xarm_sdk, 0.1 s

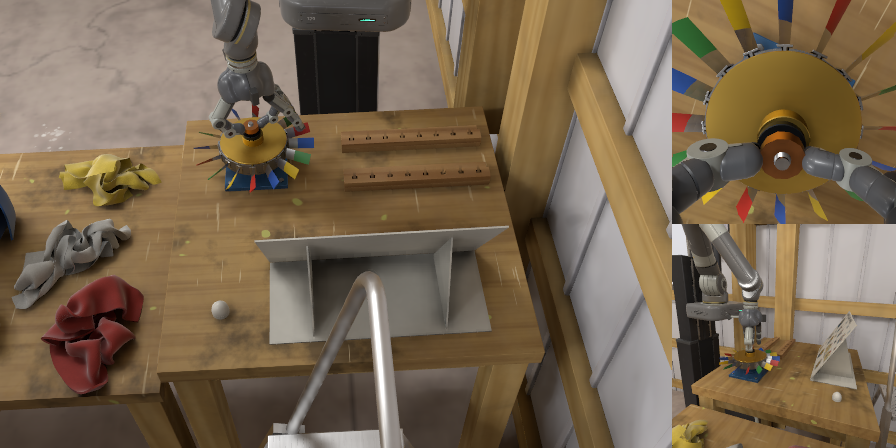R 400 -143 123, -1 -1 -100, -48 88 0, 27, tips 0 -28 157, 30 98 175, 0 23 159, -30 98 175. Base. Camera 1544 160 1217, -63 -7 -77, -8 100 -3
arm.set_servo_cartesian([400.1, -143.0, 122.6, -179.9, -1.0, -151.5])
arm.set_gripper_position(152)
arm.move_thumb(0.0, -27.6, 157.1)
arm.move_index(30.3, 98.1, 175.4)
arm.move_middle(0.0, 23.0, 159.3)
arm.move_ring(-30.3, 98.4, 175.3)
base.move(0.0, 0.0, 0.0)

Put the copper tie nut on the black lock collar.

arm.set_servo_cartesian([401.7, -143.8, 121.6, -179.8, -1.0, -178.9])
arm.set_gripper_position(70)
arm.move_thumb(0.0, -22.1, 155.1)
arm.move_index(30.3, 98.0, 175.5)
arm.move_middle(0.0, 13.8, 156.2)
arm.move_ring(-30.3, 98.3, 175.3)
base.move(0.2, 0.0, 0.0)
